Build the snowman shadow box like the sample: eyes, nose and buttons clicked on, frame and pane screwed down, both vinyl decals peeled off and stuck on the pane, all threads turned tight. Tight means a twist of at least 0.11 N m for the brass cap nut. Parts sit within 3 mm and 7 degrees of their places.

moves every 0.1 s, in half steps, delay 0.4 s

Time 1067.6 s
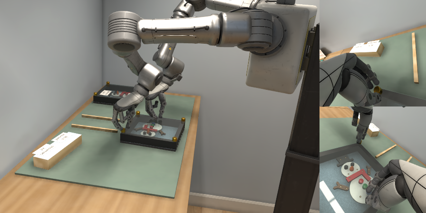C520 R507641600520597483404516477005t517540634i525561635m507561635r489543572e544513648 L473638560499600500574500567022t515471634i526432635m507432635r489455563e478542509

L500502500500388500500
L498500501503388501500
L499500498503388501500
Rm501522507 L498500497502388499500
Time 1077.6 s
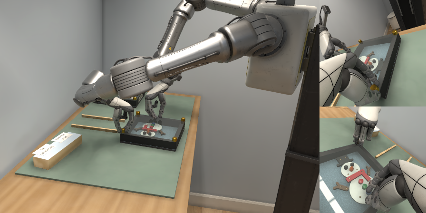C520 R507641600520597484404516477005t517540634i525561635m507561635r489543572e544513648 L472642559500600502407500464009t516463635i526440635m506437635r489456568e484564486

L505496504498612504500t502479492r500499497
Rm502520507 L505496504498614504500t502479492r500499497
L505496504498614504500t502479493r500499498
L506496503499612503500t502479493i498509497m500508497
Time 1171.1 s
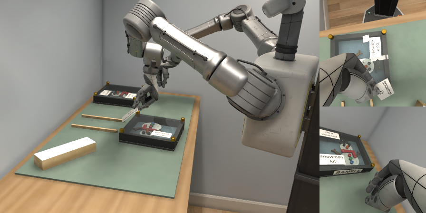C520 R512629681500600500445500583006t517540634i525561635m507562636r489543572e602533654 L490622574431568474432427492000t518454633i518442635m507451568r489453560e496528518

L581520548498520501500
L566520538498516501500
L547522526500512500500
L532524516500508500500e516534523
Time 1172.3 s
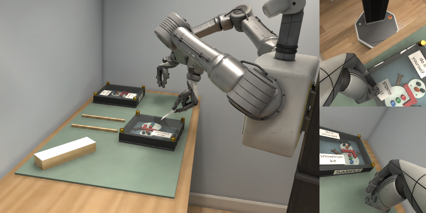C520 R512629681500600500445500583006t517540634i525561635m507562636r489543572e602533654 L527632598426567496434428520000t518455633i518442635m507451568r489453560e516540542

L498498497
L497498495
hold
hold
hold
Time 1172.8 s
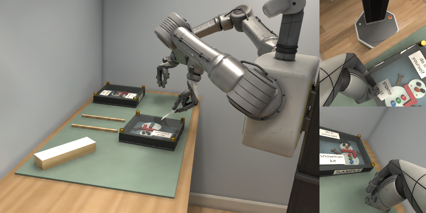C520 R512629681500600500445500583006t517540634i525561635m507562636r489543572e602533654 L527631598426567496434428520000t518455633i518442635m507451568r489453560e515540542

L502506499
L503512498502498499500
L502512499
L501510497
L504510495499500494500t500495498
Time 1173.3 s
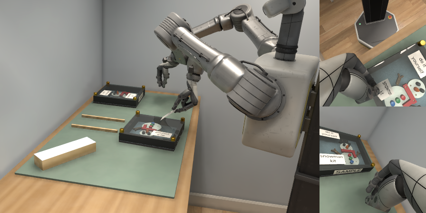C520 R512629681500600500445500583006t517540634i525561635m507562636r489543572e602533654 L527632598426567496434428520000t518455633i518442635m507451568r489453560e515540542

L509512495497500488500t500495498
L507514496495500484500t500495498
L505514497496500481500t500494498
L502514496496500477500t500494499
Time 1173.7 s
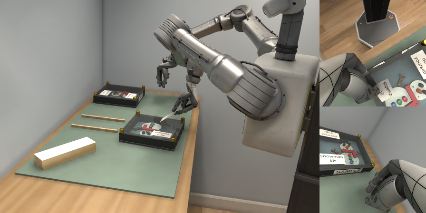C520 R512629681500600500445500583006t517540634i525561635m507562636r489543572e602533654 L527635598426568496433428519000t518455633i518442635m507451568r489453560e515542542

L498512497494502474500t500494499
L495510499491500468500t500494498
L493508500491500464500t500494498i501508497
L490504499489500458500t500494498
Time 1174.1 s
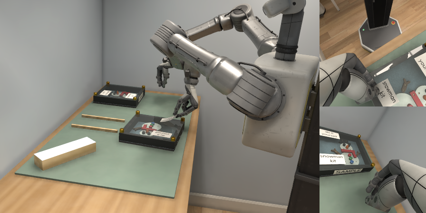C520 R512629681500600500445500583006t517540634i525561635m507562636r489543572e602533654 L529638598436577494424438522000t518455633i518442635m507451568r489453560e510549541

L488498500489500453500t500494498
L486498499488500451500t500494498
L484498500488500451500t500494498
L484500500488500451500t500494498
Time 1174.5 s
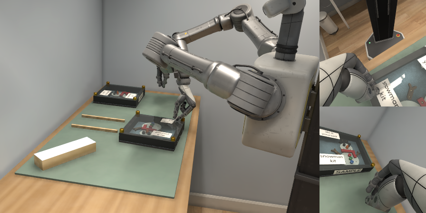C520 R512629681500600500445500583006t517540634i525561635m507562636r489543572e602533654 L528641598458590488411462525000t518455634i518442635m507451568r489453560e503561537

L487504501488500456500t500494498
L495504499494500474500t500494498
L501504497498500492500t500494498
Lt499494498
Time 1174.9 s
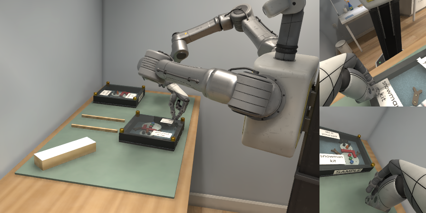C520 R512629681500600500445500583006t517540634i525561635m507562636r489543572e602533654 L527640598494598479404500527000t518455634i518442635m507451568r489453560e503576537

Lt499494498
Lt500496499i501506498
L500502496t500499500i500502500e508496509
L498504497t500501500i500499500
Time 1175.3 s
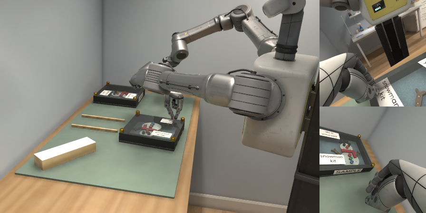C520 R512629681500600500445500583006t517540634i525561635m507562636r489543572e602533654 L526641598512596475405518526000t518454634i518442635m507451568r489453560e507582539

L496504498
L496504498t500501500i500499500
L496502498t500501500i500498500e513500511
L498502497t499503500i499496500e512498512
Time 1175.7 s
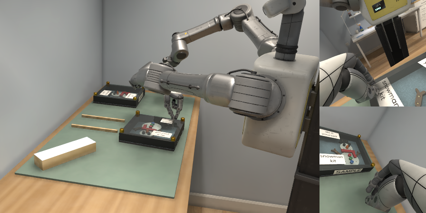C520 R512629681500600500445500583006t517540634i525561635m507562636r489543572e602533654 L525640599511596475405518526000t518455634i518442636m507451568r489453560e507581540

L500506496t499508500i499491500m500501503r500501503e511504507
L501508495t499508500i498489500m500502505r500501506e510508508
L502508496t499508500i498488501m500501508
L502510496t498509502i498490502r500501506
